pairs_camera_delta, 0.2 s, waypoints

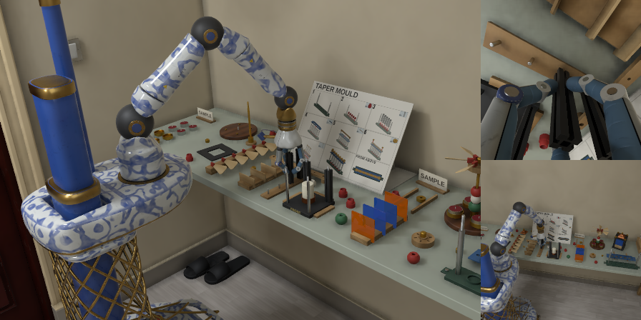R 163 32 1884, 8 91 42, 76 -33 56, 14, tips 0 -12 145, 15 8 145, -14 7 146. Base. Camera 891, -8 -90 -42

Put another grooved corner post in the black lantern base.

position x=+0 y=+0 z=+0 grip=-14 thumb thumb_x=+0 thumb_y=+10 thumb_z=-6 index index_x=-17 index_y=-8 index_z=-9 middle middle_x=+17 middle_y=-8 middle_z=-10 | base forward=+0 left=+0 turn_left=+0.0
